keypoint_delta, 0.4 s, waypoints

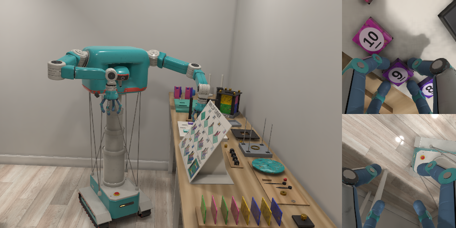R -315 538 1773, 1 100 0, 11 0 99, 67, tips 0 -40 123, 41 0 123, 0 40 123, -40 0 123. L 221 630 1963, -5 100 0, 4 0 -100, 38, tips 0 25 123, 26 0 122, 0 -27 123, -25 0 124. Base. Camera 665, 2 29 96, 100 -6 0

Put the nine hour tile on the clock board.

R500500500500500495501500504i499500500m500500500r500500500 L500493499501500496500500505t500502500i506500501m500499500r497500500 B500500500
